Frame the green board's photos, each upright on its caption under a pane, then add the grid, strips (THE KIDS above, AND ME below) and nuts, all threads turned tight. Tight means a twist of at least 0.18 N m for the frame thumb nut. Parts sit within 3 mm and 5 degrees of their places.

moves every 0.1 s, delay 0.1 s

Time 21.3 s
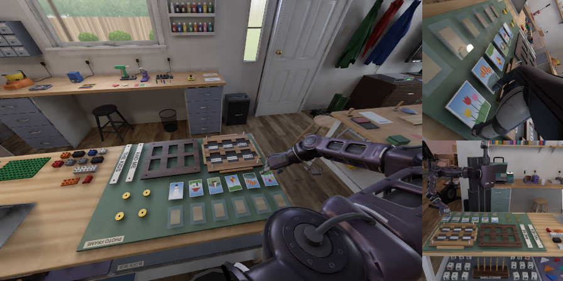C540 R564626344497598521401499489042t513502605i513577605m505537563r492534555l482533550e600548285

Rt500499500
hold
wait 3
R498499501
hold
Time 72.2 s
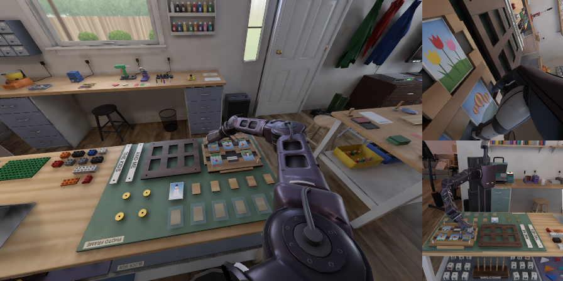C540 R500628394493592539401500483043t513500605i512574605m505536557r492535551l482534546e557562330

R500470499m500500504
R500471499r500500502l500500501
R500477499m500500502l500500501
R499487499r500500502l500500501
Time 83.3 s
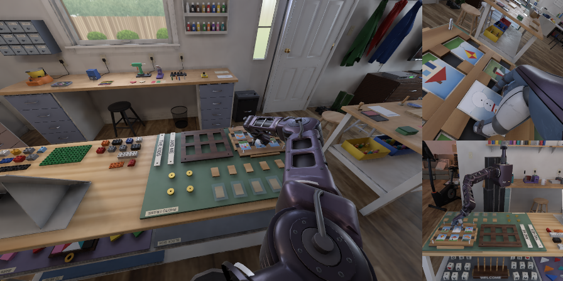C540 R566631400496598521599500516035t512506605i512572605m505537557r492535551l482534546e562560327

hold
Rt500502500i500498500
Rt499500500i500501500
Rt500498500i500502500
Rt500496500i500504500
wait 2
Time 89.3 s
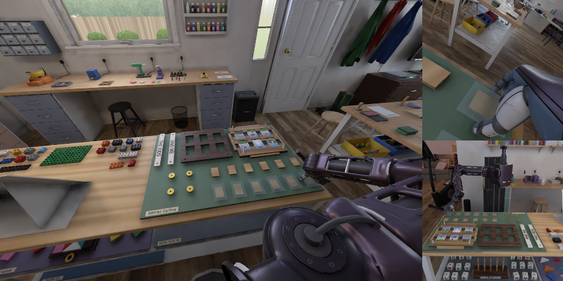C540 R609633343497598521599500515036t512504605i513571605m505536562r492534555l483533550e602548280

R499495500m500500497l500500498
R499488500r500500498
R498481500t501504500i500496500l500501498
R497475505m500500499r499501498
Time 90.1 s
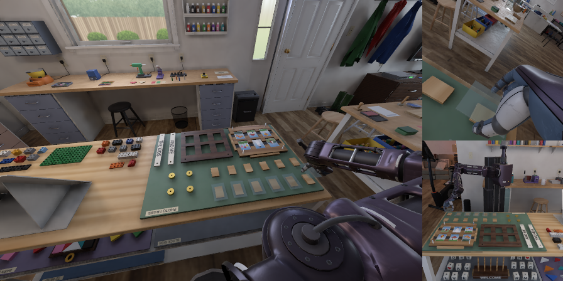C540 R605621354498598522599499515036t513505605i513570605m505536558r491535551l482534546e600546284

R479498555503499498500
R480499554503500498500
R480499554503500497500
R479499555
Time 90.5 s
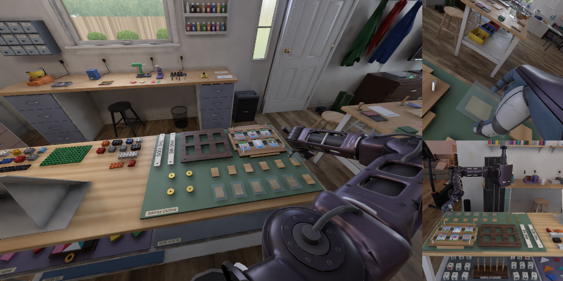C540 R598620372500597525599497515036t513505605i513570605m505536558r491535551l482534546e592551301

R479499554503499497500
R480499554503499498500
R481500551503499498500
R485504541503499498500
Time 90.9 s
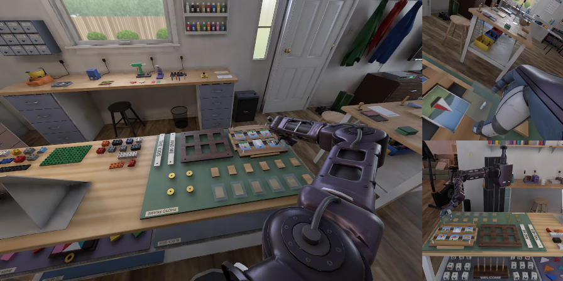C540 R590620394502596527599494516036t513505605i513570605m505536558r491535551l482534546e578557317

R490507527
R495506512
R498502503
hold
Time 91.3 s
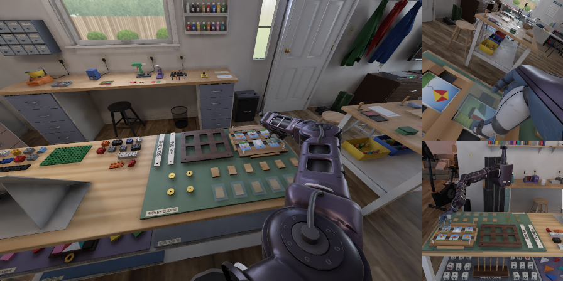C540 R587623404503596529598492517036t513505605i513570605m505536558r491535551l482534546e571561322

hold
R500499499
R500503499
R501510499
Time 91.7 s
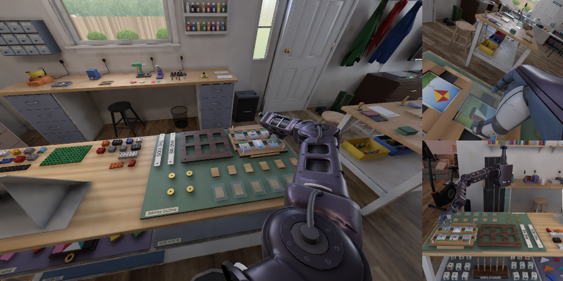C540 R587624404503596529598492516036t513505605i513570605m505536558r491535551l482534546e571561322

R501515499
R500515499
R499512499
R500507499
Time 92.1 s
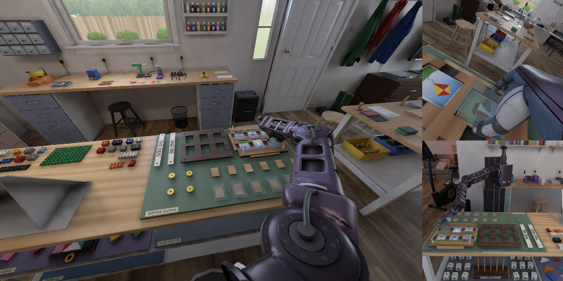C540 R587629404503596529598492517036t513505605i513570605m505536558r491535551l482534546e568564323

R500503498
R499501497
R499500497498501499500
R499500498494501499500
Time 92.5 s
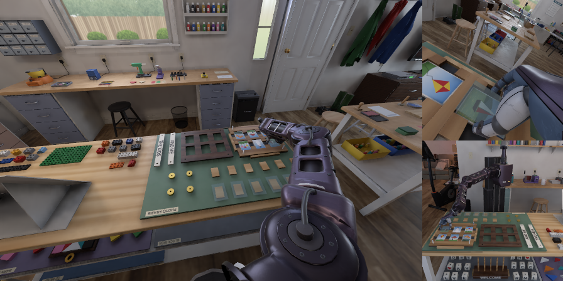C540 R588630403504596529598491516036t513505605i513570605m505536558r491535551l482534546e568564324

R498500500493500499500
R497500500495500499500
R497500500498500501500
R498500499499500503500
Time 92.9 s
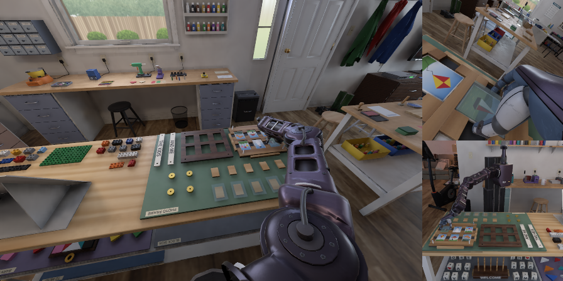C540 R587631403504597522598492516036t513505605i513570605m505536558r491535551l482534546e564565325

R500501499500500505500
R500501499500500506500
R500501499500500505500
hold
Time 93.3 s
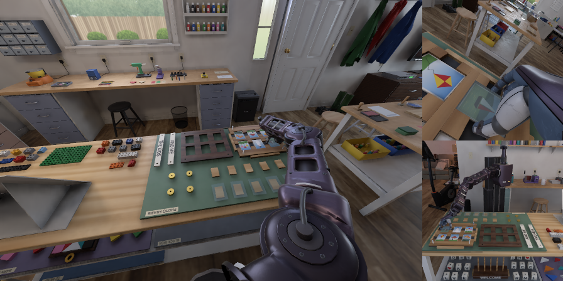C540 R587631404497598521599499516036t513505605i513570605m505536558r491535551l482534546e565566325

hold
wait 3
R500500497499500500500
hold
hold
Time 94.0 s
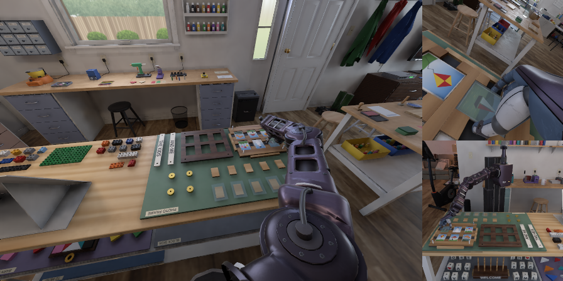C540 R587632403497598521599500517036t514505605i513570606m505536558r491535551l482534546e565565325

Rt498504500
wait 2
Rt499502500i500498500
Rt501500500i500499500
Rt500498500i500502500
Rt500496500i500505500
Rt500496500
hold
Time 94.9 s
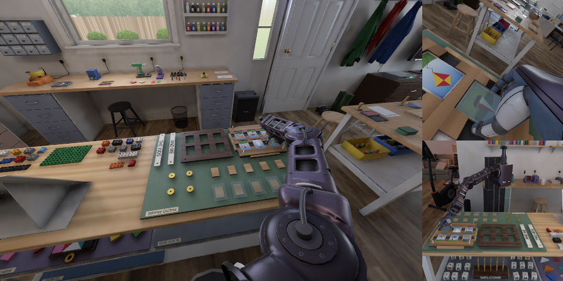C540 R587632403497598520599500517040t514503605i513573606m505536558r491535551l482534546e565565325

Rt500497500i500502500
hold
R499494499
R499483499e505490499
R497474496500497500500t500502500i500502500m500500501r500500501l500500501e515484494
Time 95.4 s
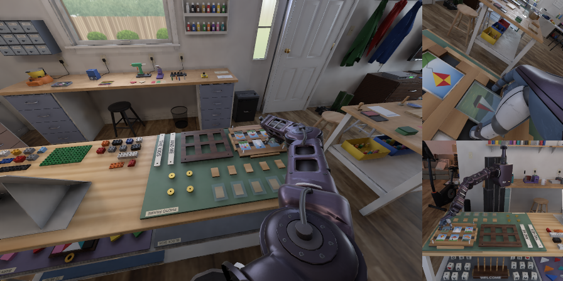C540 R587630403497598520599500517045t514499605i513576606m505536558r491535551l482534546e566564325

R492471491499491500500t499502500m500500503r500500502l500499502e524480488
R484478483497482499500m500500504
R475488476495472498500r500500502l501499502
R470496471494466497500m500500502r500500502l500500501
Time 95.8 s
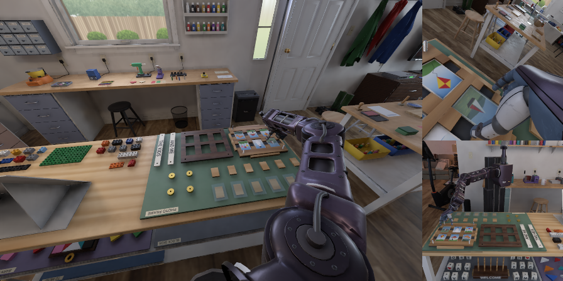C540 R583621399495598517595499532044t513501605i513578606m505536561r491535553l482533548e577557318

R468499469493463497500l500500501
R467500469493463496500l500500501
R466500469494463495500r500500501
R467500470495463494500
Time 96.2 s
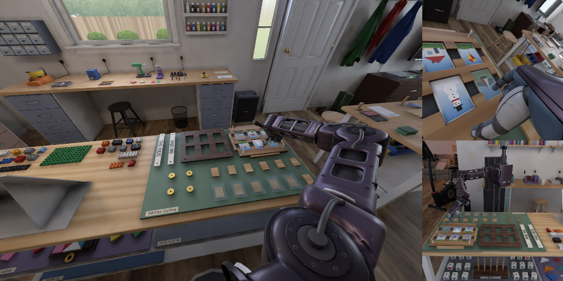C540 R569621385495600505563499577044t513501605i513578606m505536562r491535554l482533549e587554308

R467500469496463494500r500499501
R466500469497463494500
R466500469497463494500
R466500469498462493500
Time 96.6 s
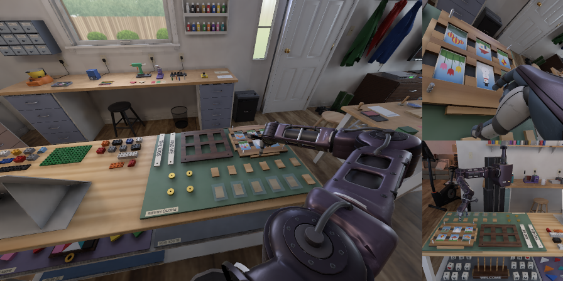C540 R558621374502600500524499597044t513501605i513578606m505536562r491534555l482533550e592551302

R467500469499463493500
R466500468500463493500e506498490
R467500468501463493500
R466500468502463493500
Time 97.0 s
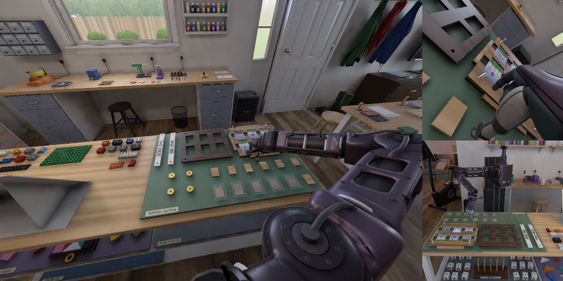C540 R546621362512599503474500597044t513501605i513578606m505536562r491534555l482533550e595550297

R467500468503463494500
R467501468504464495500
R468501468505464495500
R468500468505464495500
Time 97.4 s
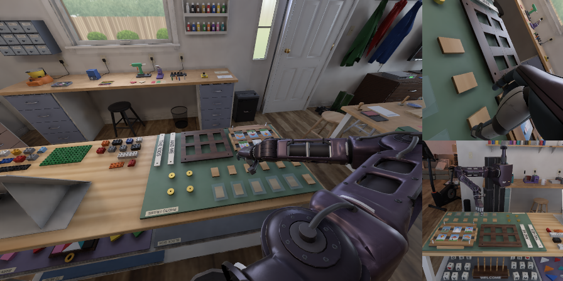C540 R533621350516597516430499572044t513501605i513578606m505536562r491534555l482533550e595548296

R468500468505464496500
R468501467506463497500
R468501467506463498500
R469501468506464499500e496501508
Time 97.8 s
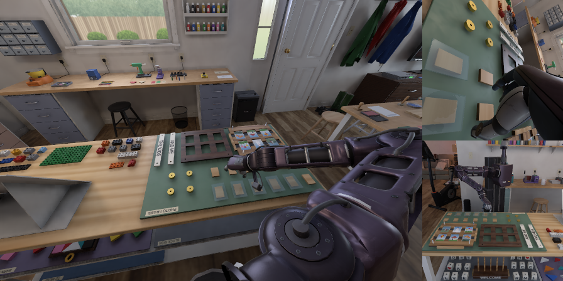C540 R521621337509595531404500529044t513501605i513578606m505536562r491534555l482533550e594546299

R470501469506465499500
R475507475506471500500
R483518483504480500500
R492520492502490500500
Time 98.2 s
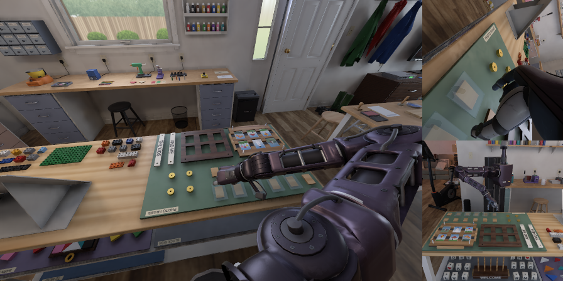C540 R510622327494592540401500486044t513501605i513578606m505536562r491534555l482533550e591549303

R497513496
hold
hold
hold
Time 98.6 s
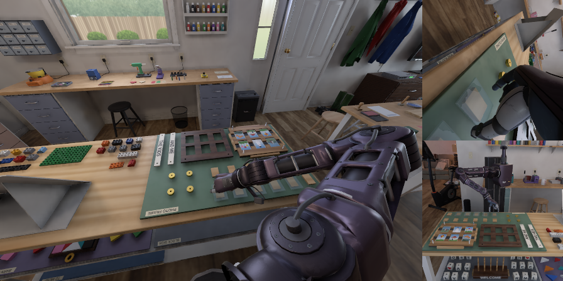C540 R509627325492591540402500480044t513501605i513578606m505536562r491534555l482533550e590551305

hold
hold
R499500501
hold
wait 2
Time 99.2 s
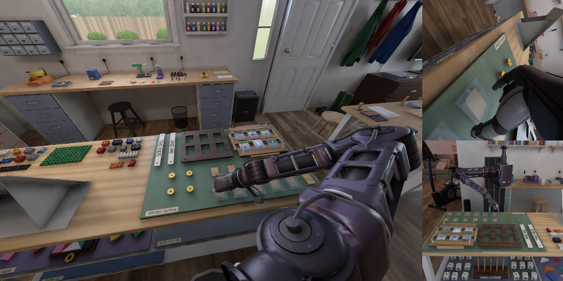C540 R509627325492591540402500480044t513501605i513578606m505536562r491534555l482533550e590551305

R497504500
R495508501
R495513501
R497516500
R499512499
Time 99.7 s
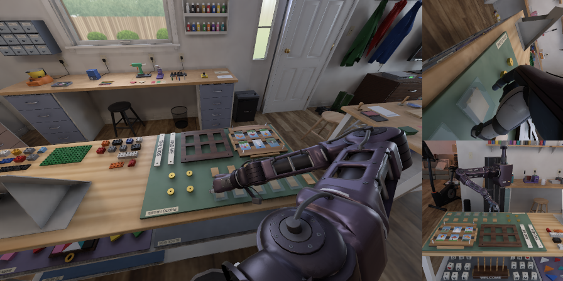C540 R508631326492591540402500480044t513501605i513578606m505536562r491534555l482533550e588553308

hold
hold
hold
Rt500510500i500490500
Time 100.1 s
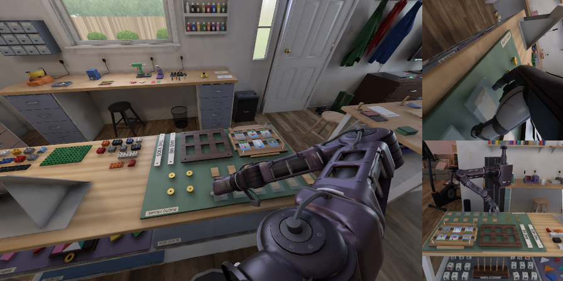C540 R508633326492591540402500480044t513501605i513578606m505536562r491534555l482533550e587554308

Rt500503500i500497500
Rt500502500i500498500
Ri500500499
Rt500503500i500496500m500500499r500500499l501500499
